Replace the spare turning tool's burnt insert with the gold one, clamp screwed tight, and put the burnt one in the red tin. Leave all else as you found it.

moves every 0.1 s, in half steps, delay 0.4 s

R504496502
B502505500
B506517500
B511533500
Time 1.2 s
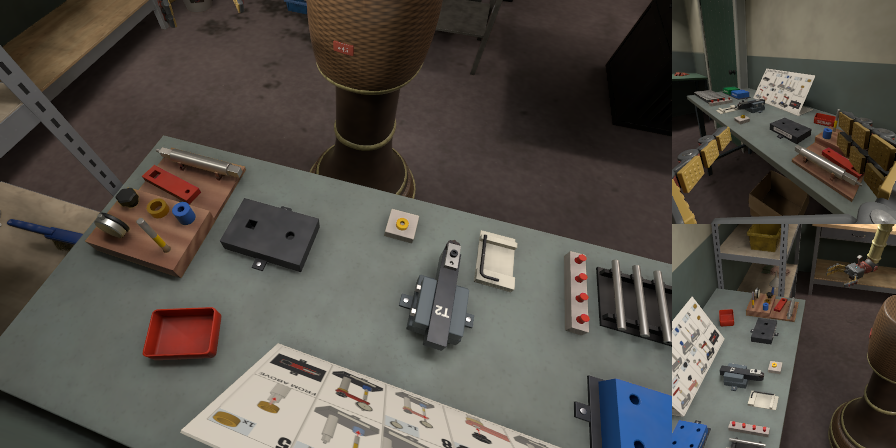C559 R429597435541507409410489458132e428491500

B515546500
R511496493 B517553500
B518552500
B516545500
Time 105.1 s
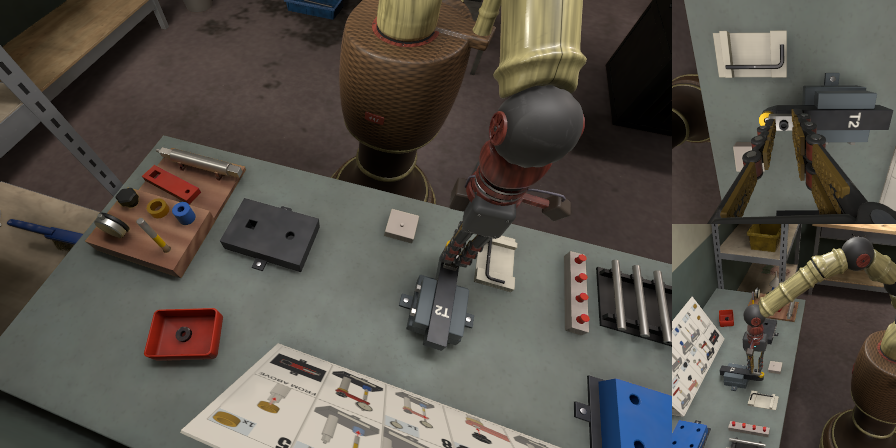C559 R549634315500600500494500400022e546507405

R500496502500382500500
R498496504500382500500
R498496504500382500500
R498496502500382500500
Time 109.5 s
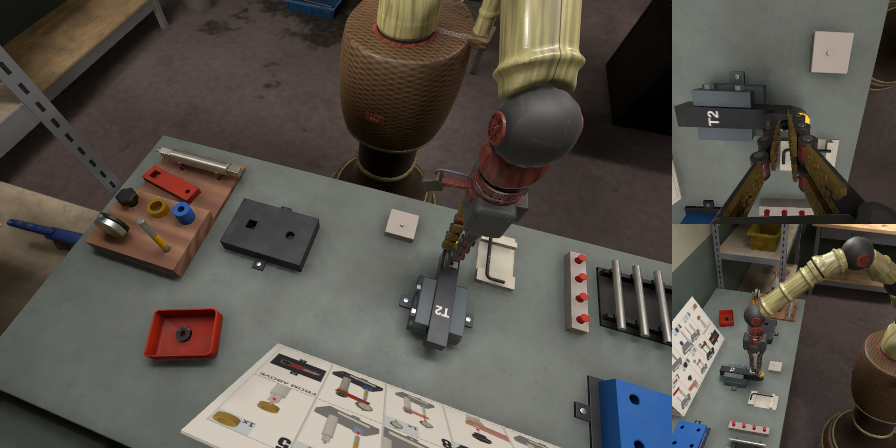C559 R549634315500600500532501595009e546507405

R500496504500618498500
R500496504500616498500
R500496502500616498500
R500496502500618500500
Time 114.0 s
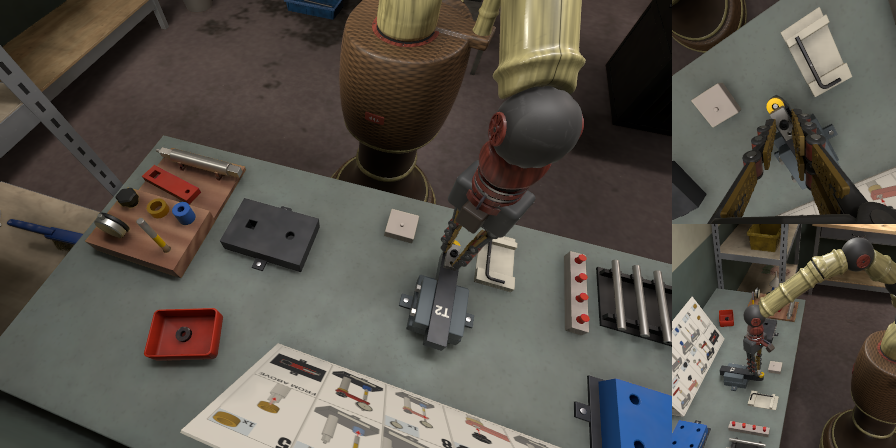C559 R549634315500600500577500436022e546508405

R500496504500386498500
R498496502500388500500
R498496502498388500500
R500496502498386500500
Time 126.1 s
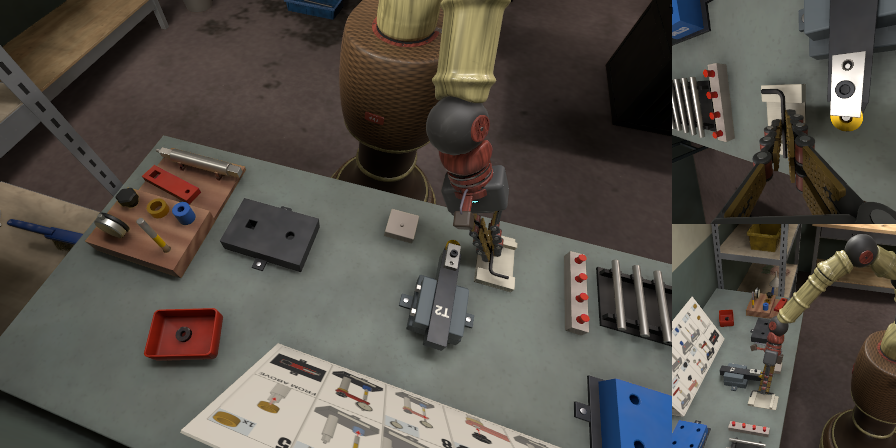C559 R570643322543587476415548520005e542505411

R498474504482408524500
R496476504484408523500
R496476504484408521500
R496478504488408521500
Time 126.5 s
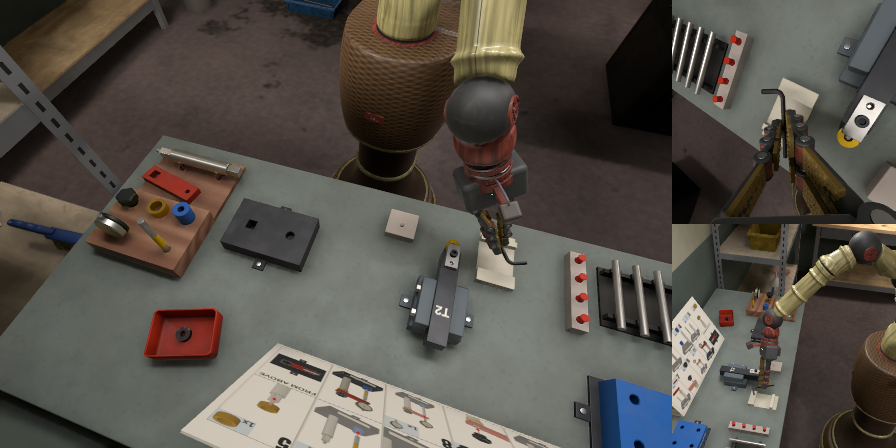C559 R569636322538591486410534475005e543503412

R496480504490406519500
R494480502492406519500
R494480504491406517500
R494482504493406517500
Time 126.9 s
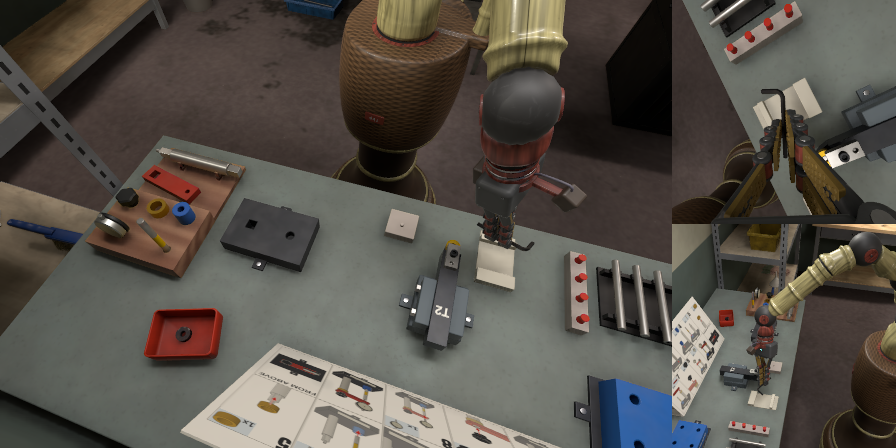C559 R569632322528596497440515422005e546504411

R495484506497404514500
R492482505499404516500
R492482503501406514500
R492482503503406514500
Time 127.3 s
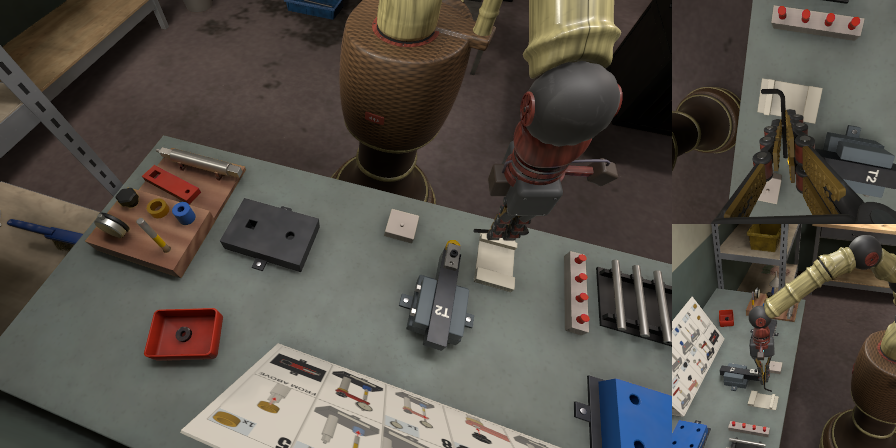C559 R568628323513599505507505400005e551505409

R490484505505406516500
R490484505507404515500
R488484505509404515500
R488486505511406517500
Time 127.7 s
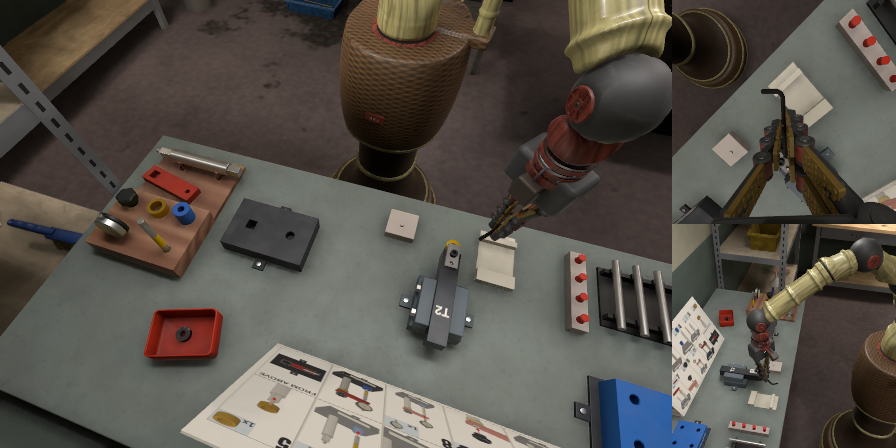C559 R567626323497600509566508425005e555505409

R486488505515408517500
R488486505518408519500
R486486503520406518500
R486488505520406518500
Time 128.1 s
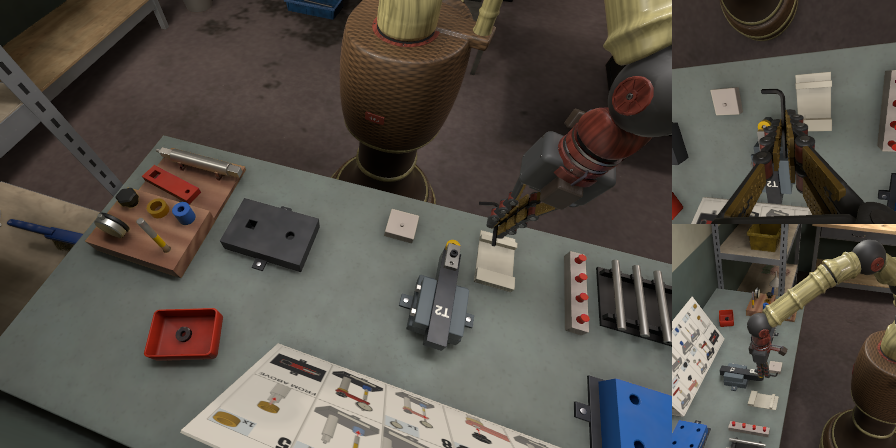C559 R565623323483598508595518474005e559505409

R486488505522408520500
R486488505524410522500
R486488503526412524500
R484492503526412526500
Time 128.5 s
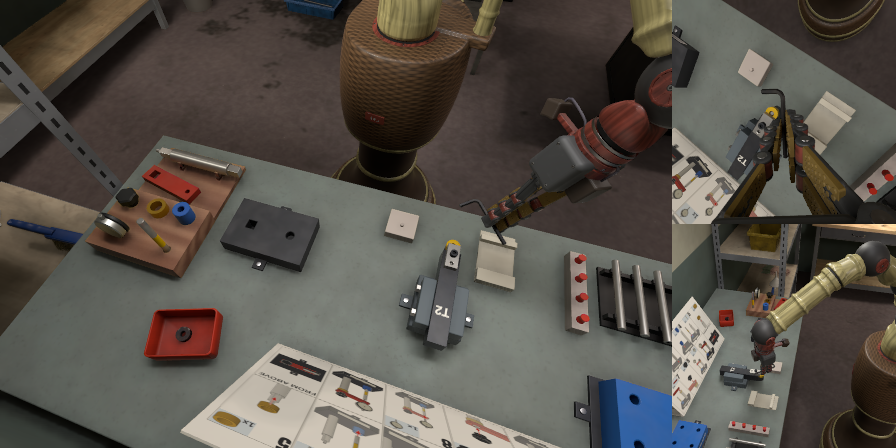C559 R562621323466594503584529545005e563504412

R484492503528412528500
R484492505529412530500
R482492505531414532500
R482492505531416534500
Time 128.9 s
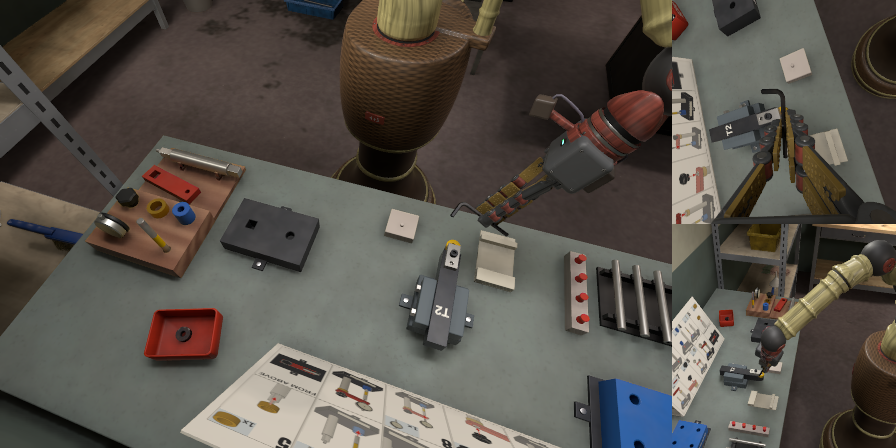C559 R560620324453588493536526589005e566502415

R482494505531418536500
R482494505531418538500
R482494503534420541500
R482496505534422543500
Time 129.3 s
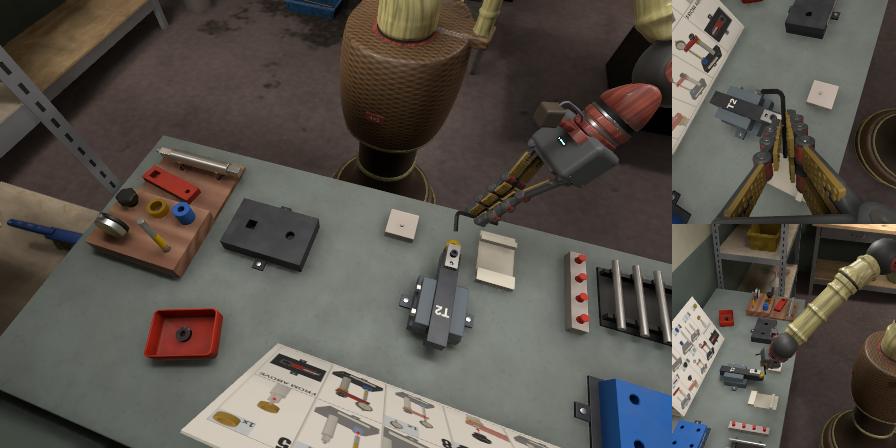C559 R556619324444580479474507596005e567500419

R482498503532422546500
R480496506532422548500
R478496506532424551500
R476496506531428554500
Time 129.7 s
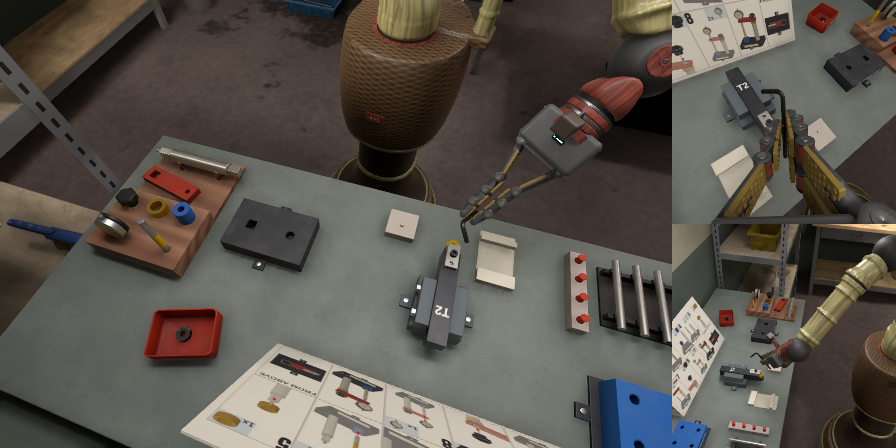C559 R553618324440571464430474566005e567498423

R474500506529428556500
R472502506529430556500
R471510508524436552500
R470516506520448547500
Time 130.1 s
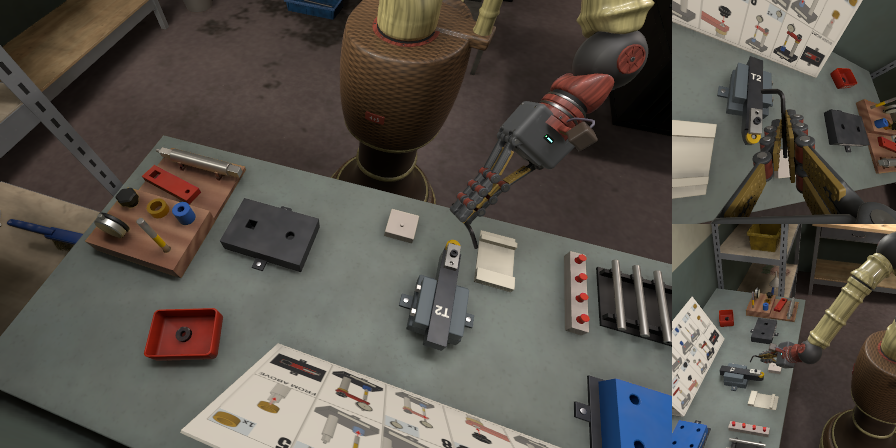C559 R550619325441563449421442521005e566496425

R478526506513466531500
R490526503
R498516502
Re508504473
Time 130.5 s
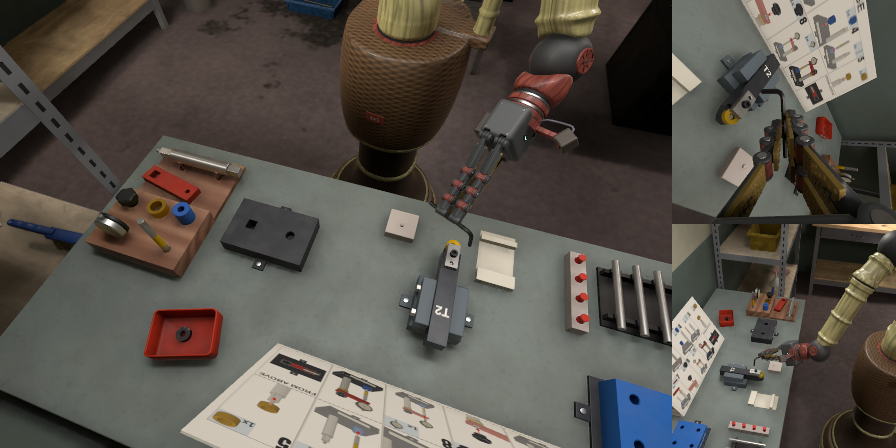C559 R544620326448552432455416470005e562496427

hold
hold
hold
R498504500498500502500
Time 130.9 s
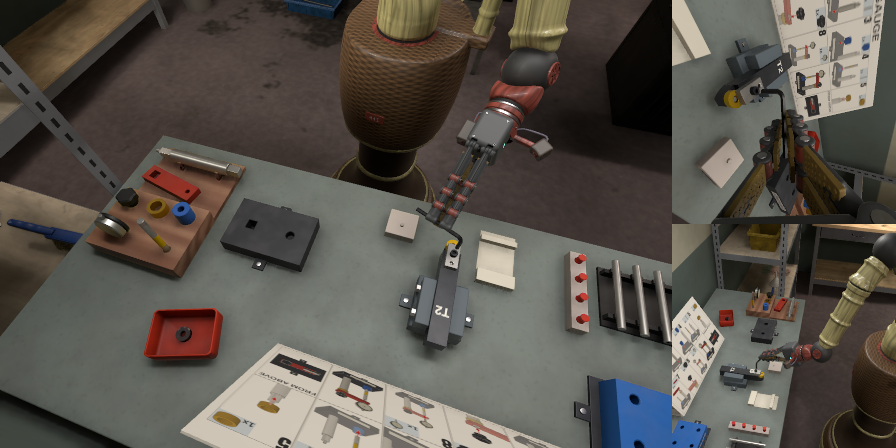C559 R542625326450550429467413462005e562499424

R500510498498500504500
R500512498
R500506500
R498504502
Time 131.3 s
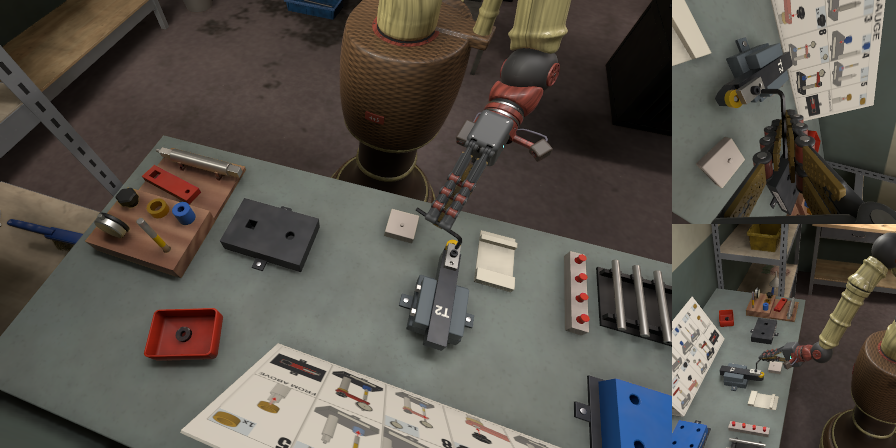C559 R542625326450550429467413463005e562498423

R498502504
hold
R498500502
hold
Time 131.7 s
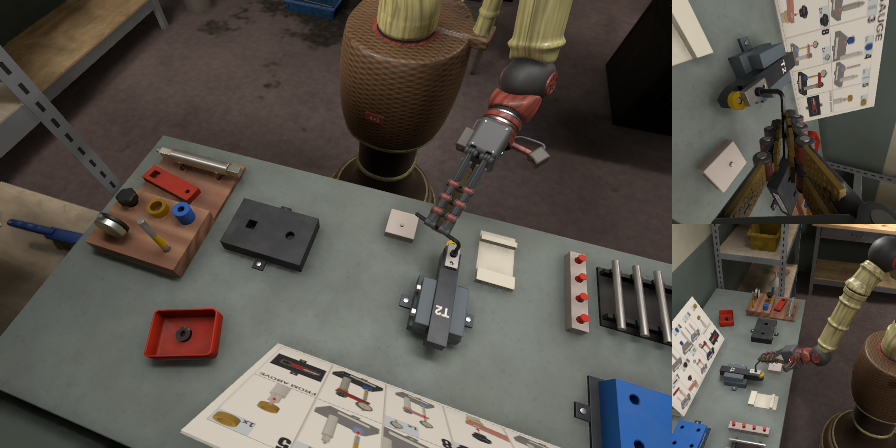C559 R542628325449549429468413463005e563501421

hold
hold
R502496504500508500500
R504498506500516500500
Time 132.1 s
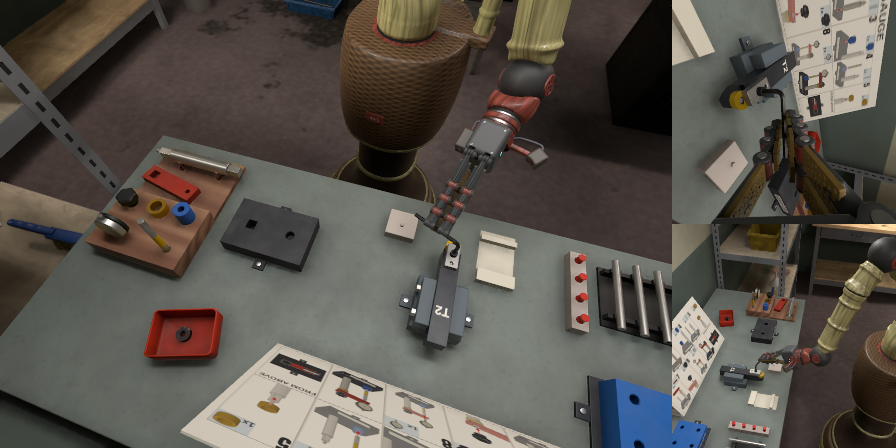C559 R542629325449549429468413463005e563501420

R507498507498522500500
R509498507498522500500
R509498507498524500500
R511498507500526500500
R511496507500528500500
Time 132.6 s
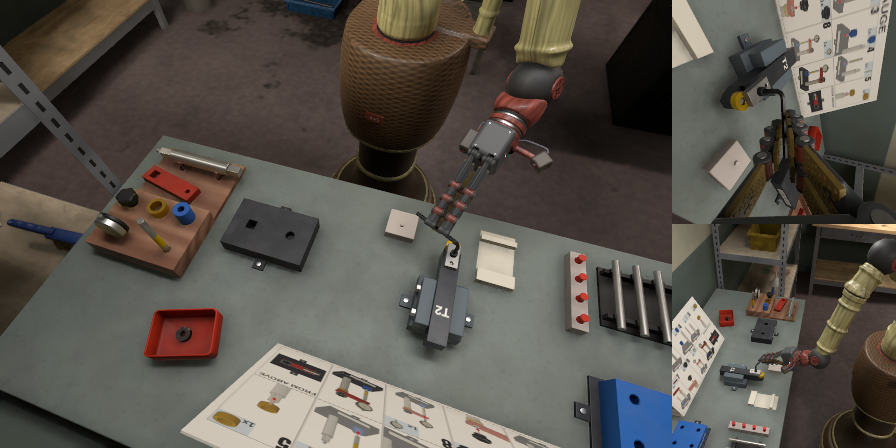C559 R543629326443549434465413466005e566502419

R513498507500528498500
R512498505498528498500
R514498505498530498500
R516498505498532500500
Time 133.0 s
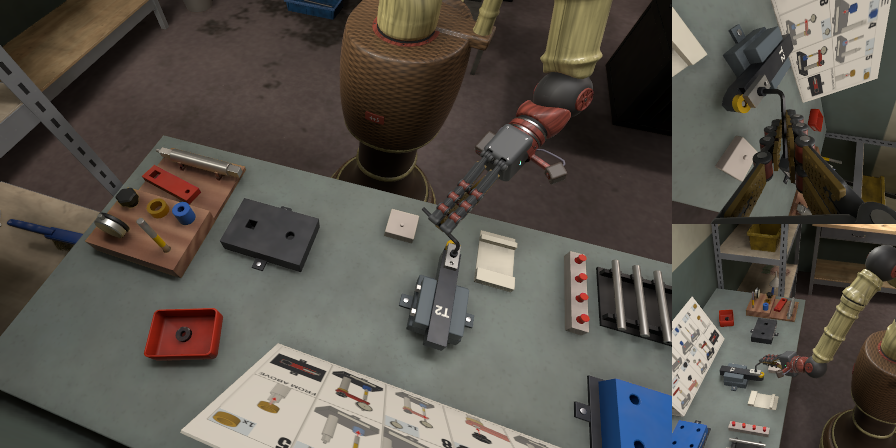C559 R545629327431548446460412473005e572505416

R516498503498534500500
R516498503498534498500
R518498501498532498500
R518496501498532498500
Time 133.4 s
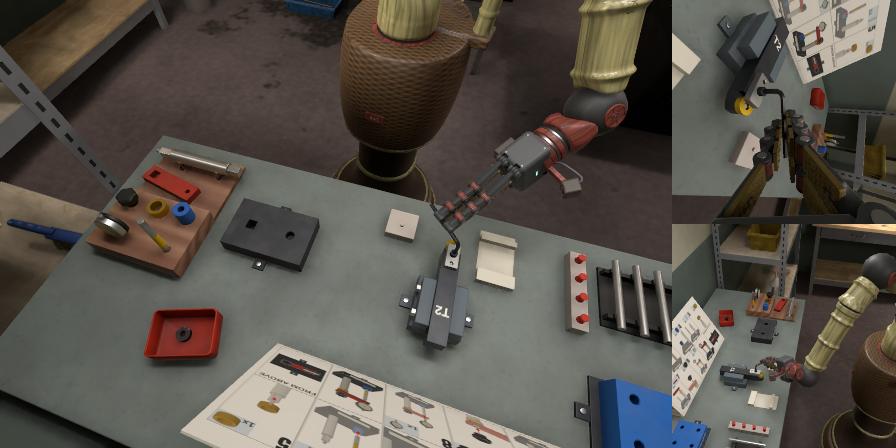C559 R548629327422548461455412482005e577510411

R518498499498532498500
R520496496498532498500
R520498496498532498500
R520498494498532498500
